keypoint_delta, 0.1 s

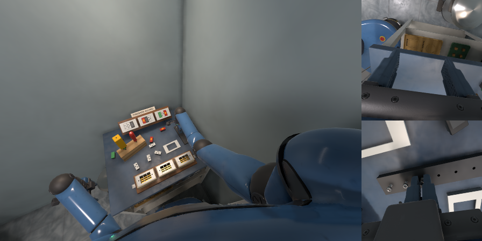R -5 815 549, 0 100 0, 44 0 -90, 8. L -472 757 108, 0 100 0, -44 0 90, 72. Base. Camera 851, 0 78 63, 100 0 0

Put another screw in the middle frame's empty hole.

R500496500502500495498500503 L500500500500500500500500500 B500500500
